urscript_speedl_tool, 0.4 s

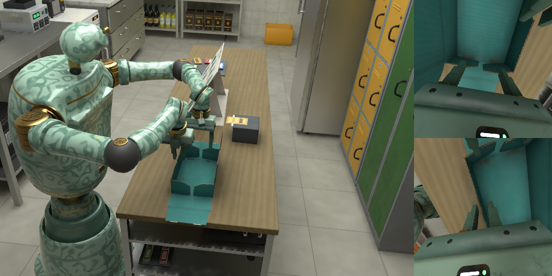R -72 775 1138, 4 98 18, 98 -1 -18, 22. L 2 784 1235, 0 100 -8, -98 1 19, 75. Base. Camera 858, 2 52 85, 100 -4 0

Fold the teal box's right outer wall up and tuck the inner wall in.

speedl(in_tool([-0.253, 0.019, -0.079, 0.00, -0.19, -0.06]), a=5) # right
rq_move(219) # right
speedl(in_tool([0.000, 0.000, 0.000, 0.00, 0.00, 0.00]), a=5) # left
rq_move(79) # left
set_base([0.000, 0.000, 0.000])
